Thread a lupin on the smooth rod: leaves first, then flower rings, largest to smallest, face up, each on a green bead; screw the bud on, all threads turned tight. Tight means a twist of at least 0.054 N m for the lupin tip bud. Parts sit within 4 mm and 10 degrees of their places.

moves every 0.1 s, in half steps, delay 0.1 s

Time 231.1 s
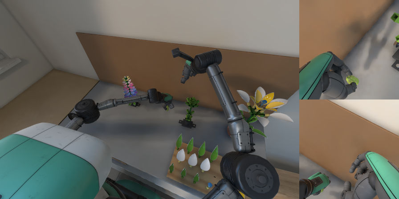C550 R529613373470595508527500596012t517528606i517566608m506543574r490540566l479539559e550601268 L509676381500600500436500423007t515469624i515438625m507456564r490459557l479460552e410627344

L434418523498480501500e453464515
L432416525498478501500m500499499r500498499l500499500
L432416525498478501500
L432418525498478501500
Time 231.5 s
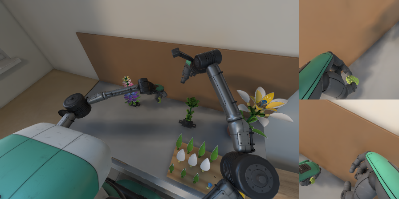C550 R528613373470595508527500596012t517528606i517566608m506543574r490540566l479539559e550601268 L495657387501600500449501414007t515469624i515438625m507455563r490457556l478458551e398618348

L431418526498478501500
L431418526498476501500
L431420526498476501500e463460499
L432420525500478500500
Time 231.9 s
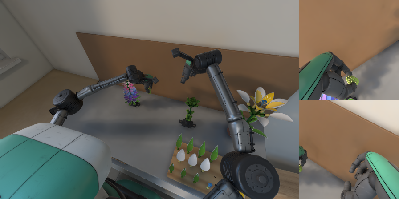C550 R528613373470595508527500596012t517528606i517566608m506543574r490540566l479539559e550601268 L482643391500600500462500407007t515469624i515438625m507455563r490457556l478458551e392613349

L429418524501478502500
L429420524501478502500
L426424527498478501500
L423434529498478501500
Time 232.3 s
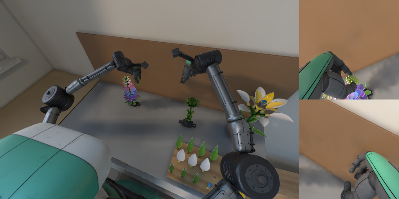C550 R528613373470595508527500596012t517528606i517566608m506543574r490540566l479539559e550601268 L466625397500600500479500402007t515469624i515438625m507455563r490457556l478458551e384604348

L423448529498478501500
L435470525501482502500e469484494
L451492517501488502500
L475500507500494500500
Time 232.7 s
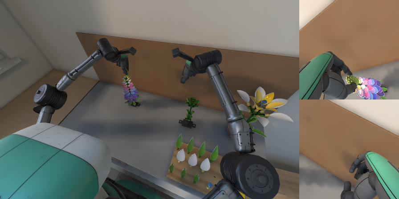C550 R528613373470595508527500596012t517528606i517566608m506543574r490540566l479539559e550601268 L453616402500600500492500400007t515469624i515438625m507455563r490457556l478458551e379602347

hold
hold
hold
L500500500501500502500
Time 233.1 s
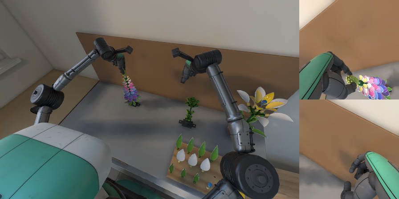C550 R528613373470595508527500596012t517528606i517566608m506543574r490540566l479539559e550601268 L450616403500600500495500400007t515469624i515438625m507455563r490457556l478458551e377602347

hold
L502504499
L502506499
L502510499
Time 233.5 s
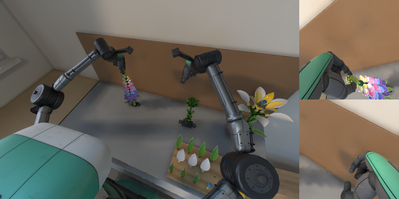C550 R528613373470595508527500596012t517528606i517566608m506543574r490540566l479539559e550601268 L450616403500600500495500400007t515469624i515438625m507455563r490457556l478458551e377602347

L500510497
L499510498
L500508500
L500508500
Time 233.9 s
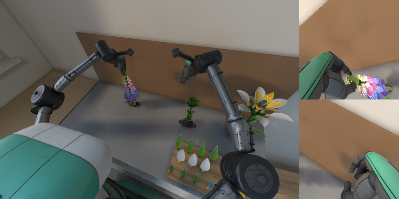C550 R528613373470595508527500596012t517528606i517566608m506543574r490540566l479539559e550601268 L451619403500600500495500400007t515469624i515438625m507455563r490457556l478458551e377603347

L500508500
L499510498
L499508498
L500500500
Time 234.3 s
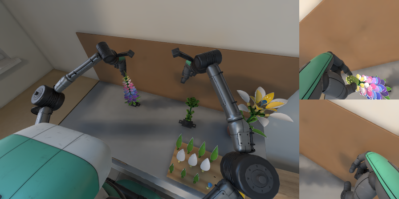C550 R528613373470595508527500596012t517528606i517566608m506543574r490540566l479539559e550601268 L451620403500600500495500400008t515469624i515438625m507455563r490457556l478458551e376604347

hold
hold
hold
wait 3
L497500500500510500500
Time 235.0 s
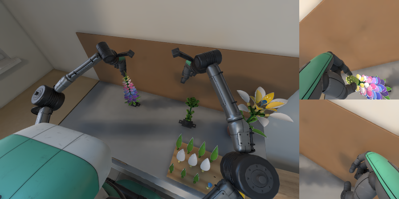C550 R528613373470595508527500596012t517528606i517566608m506543574r490540566l479539559e550601268 L451620403500600500495500400008t515469624i515438625m507455563r490457556l478458551e377604347

L497502500499524498500
L498502501499536498500
L499502498500540500500
L499504498500540500500
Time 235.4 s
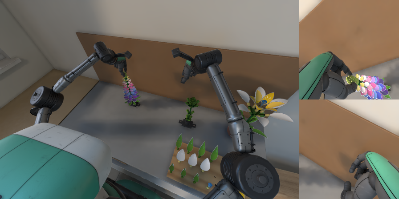C550 R529613373470595508527500596012t517528606i517566608m506543574r490540566l479539559e550601268 L451620403500600500481500402008t516469624i515438625m507455563r490457556l478458551e374605347

L500504500500540500500
L498504501499540498500
L497502500499540498500
L497504500500540500500
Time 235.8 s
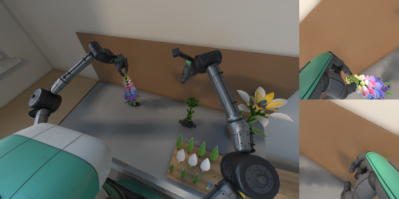C550 R528613372470595508527500596012t517528606i517566608m506543574r490540566l479539559e550601268 L451620403500600500452500412007t516469624i515438625m507455563r490457556l478458551e370608346

L498504501500540500500
L497502500500540500500
L497504500500540497500
L498504501500542497500
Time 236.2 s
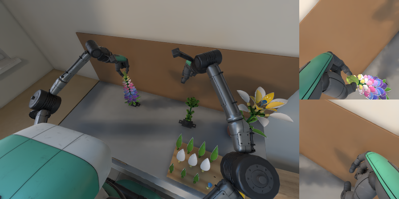C550 R529613373470595508527500596012t517528606i517566608m506543574r490540566l479539559e550601268 L450620402500600500432499427007t516469624i515438625m507455563r490457556l478458551e369609346

L498504501500542500500
L498504501500540500500
L498504501500540500500
L498504501500530500500
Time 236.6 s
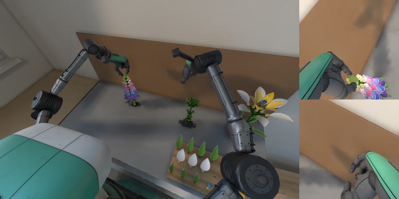C550 R528613372470595508527500596012t517528606i517566608m506543574r490540566l479539559e550601268 L450620402500600500414500449007t516469624i515438625m507455563r490457556l478458551e370611347

L498504501500516500500
hold
hold
L500500500
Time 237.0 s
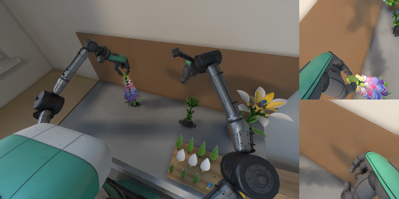C550 R528613373470595508527500596012t517528606i517566608m506543574r490540566l479539559e550601268 L450620402500600500408500461007t516469624i515438625m507455563r490457556l478458551e372611347

hold
hold
hold
L500500500
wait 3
Lt500488496
Lt500495499i501506499
Lt500501500i500499500
Li500499500
Lt500501500i500498500
Lt500502500i500498500
Lt500504500i500496500
Lt500507500i500494500m500502503r500502503l501502502
Lt500505500m500501506l500501502
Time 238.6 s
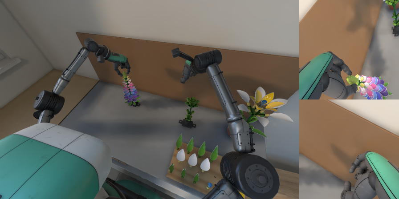C550 R528613373470595508527500596012t517528606i517566608m506543574r490540566l479539559e550601268 L450620403500600500408500461014t516473624i515433626m507455563r490457556l478458551e372611347

Lr500502506l501502505
Lt499500500i499500500m499500506r500500504l500500504
L493502498t500503500i500497500m499500506r500500503l500501502
L483508496m500501504r500500502l500500502
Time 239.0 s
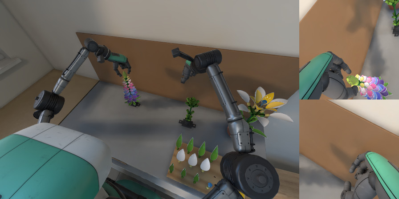C550 R528613373470595508527500596012t517528606i517566608m506543574r490540566l479539559e550601268 L450620402500600500408500461019t515477624i515429626m506456570r490459562l478460556e372611347

L483512488500498500500t500502500m500500502r500500502
L488510482500496500500m500500501r500500502
L492504478498494501500m500500501r500500502l501500502
L492500478498494501500
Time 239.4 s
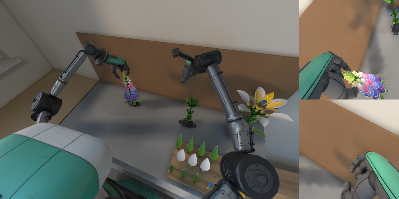C550 R528613373470595508527500596012t517528606i517566608m506543574r490540566l479539559e550601268 L448622400500600500409500459024t515479624i515424626m506457573r490459564l478460558e368613346

L486500480500494500500i500504499
L480502485500494500500i500506499r500501501
L476502493500492500500m500500501
L476500502498492501500i500506499
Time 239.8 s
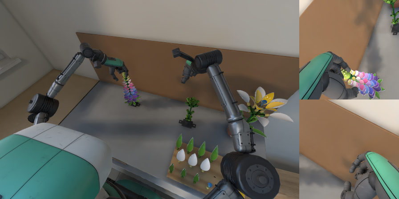C550 R529613372470595508527500596012t517528606i517566608m506543574r490540566l479539559e550601268 L446622396500600500410500456024t515479624i515425625m506456574r490460566l479460559e364614345

L478502511498492501500i499505499
L478502518500492500500
L485502523500490500500
L492502528500490500500i497496501
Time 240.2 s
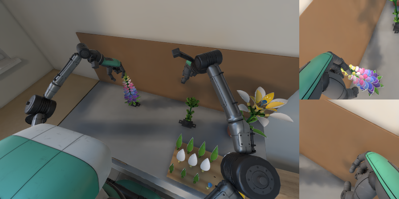C550 R528613372470595508527500596012t517528606i517566608m506543574r490540566l479539559e550601268 L442622397500600500412500452019t515480624i517435624m506456575r490460566l479460559e361614344

L503502526500492500500i497492502
L512502521500492500500i497489502
L520502515498492501500i498489501
L525500508498494501500i499490500
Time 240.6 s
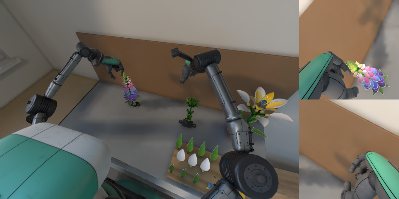C550 R528613373470595508527500596012t517528606i517566608m506543574r490540566l479539559e550601268 L442622402500600500415500447021t515479624i514430625m506456575r490460566l479460559e362614345

L523498502500494500500
L523498497500494500500
L518498490501494502500
L517500486501494502500i501503500
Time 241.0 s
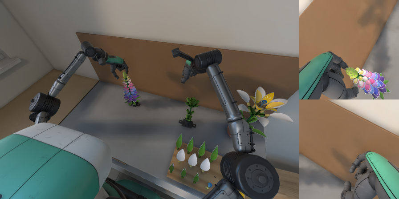C550 R529613373470595508527500596012t517528606i517566608m506543574r490540566l479539559e550601268 L446622402500600499418499443025t515479624i514422625m506456575r490460566l479460559e366613346

L512498483500494500500i501504500
L506498479500494500500i501504500
L498498478500492500500i501504500
L492500478500492500500i501505500
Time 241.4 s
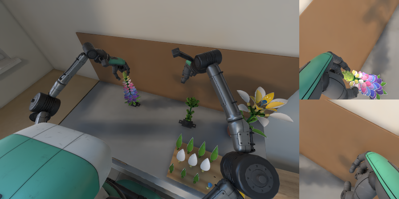C550 R529613373470595508527500596012t517528606i517566608m506543574r490540566l479539559e550601268 L448622398500600500421500439025t515479624i515423626m506456575r490460566l479460559e366613346

L486500480500494500500i501506500
L481500487500494500500i500508499m500500499
L478500495500494500500
L475500505500492500500i499505499e481494492
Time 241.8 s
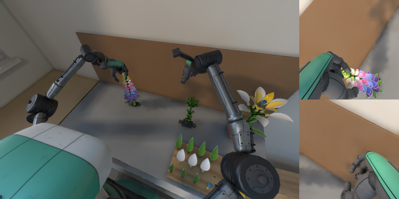C550 R529613372470595508527500596012t517528606i517566608m506543574r490540566l479539559e550601268 L447622395500600500423500436023t515479624i516428625m506456574r490460566l479460559e363613345

L476502512500492500500
L480500516500492500500
L485502523497490500500i498495501
L493502526497490500500i498492501
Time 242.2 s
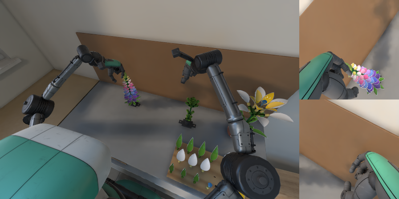C550 R528613372470595508527500596012t517528606i517566608m506543574r490540566l479539559e550601268 L443622396500600500426500433018t515480624i516436624m506456574r490460566l479460559e360613344

L505504525500492500500i498489501
L512502521501494502500i498488501
L520502515500494500500i498487501
L522500508500494500500i499492501
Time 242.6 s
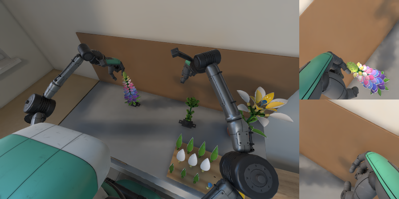C550 R528613373470595508527500596012t517528606i517566608m506543574r490540566l479539559e550601268 L443622401500600500430500429022t515479624i514428625m506456574r490460566l479460559e361612344

L523500502500494500500
L520498496500494500500i501500500
L518498490500492500500i501504500
L514500486501492502500i501505500
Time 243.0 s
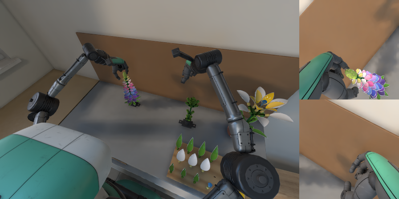C550 R529613373470595508527500596012t517528606i517566608m506543574r490540566l479539559e550601268 L448622400500600500434500425025t515479624i514423626m506456574r490460566l479460559e366612346

L509500482501494502500
L506500479500494500500i501504500
L498498478500494500500i501505499
L492498478500494500500i501506499m500500501
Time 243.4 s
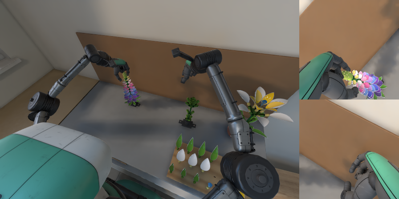C550 R529613373470595508527500596012t517528606i517566608m506543574r490540566l479539559e550601268 L450622397500600500437500422025t515479624i515423626m506456574r490460566l479460559e366612346

L486500483498494501500i500507499
L481500490498492501500i500507499
L476500496500492500500i500505499
L474500503500492500500i499504499
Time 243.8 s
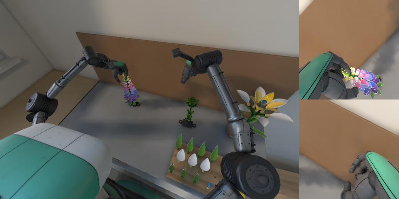C550 R529613372470595508527500596012t517528606i517566608m506543574r490540566l479539559e550601268 L448622394500600500440500420022t515480624i517430625m506456575r490460566l479460559e363612345

L475500510500492500500i498501500
L478500518500492500500i497498500
L485502525499490498500i497493501
L494502528499490498500i497490502
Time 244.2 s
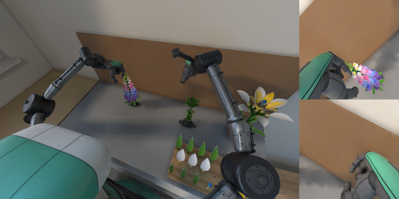C550 R528613372470595508527500596012t517528606i517566608m506543574r490540566l479539559e550601268 L444622395500600500443500418018t515479624i516437624m506456575r490460566l479460559e361612344

L505504525498492501500i498487502
L514504520498494501500i498487501
L520500515500494500500i499491500
L522498508500494500500
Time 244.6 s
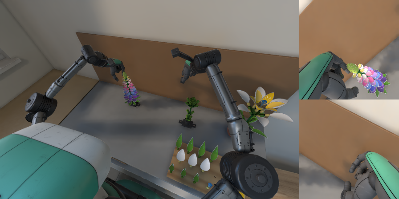C550 R528613373470595508527500596012t517528606i517566608m506543574r490540566l479539559e550601268 L444623400500600499448499414024t515479624i514425625m506456575r490460566l479460559e363612345

L521498501501494502500i501499500
L519498498501494502500i501503500
L518498493500494500500i501505500
L515500487500492500500e510492502
